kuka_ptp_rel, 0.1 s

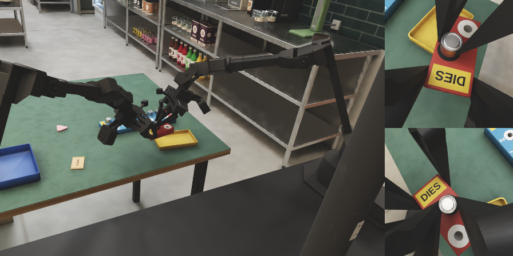R joints 44 29 79 21 47 138, 431 -35 918, 12 48 -87, 96 -26 -2, 17. L joints 46 32 84 33 35 127, 418 1 894, 14 -60 -79, -97 -23 1, 44. Camera -365 344 1422, 73 -46 -50, -48 -87 11

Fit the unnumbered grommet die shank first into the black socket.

R: PTP_REL {A1 -0.02, A2 0.02, A3 0.21, A4 0.24, A5 -0.39, A6 -0.06}
R: GRIP(7.4)
L: GRIP(39.3)
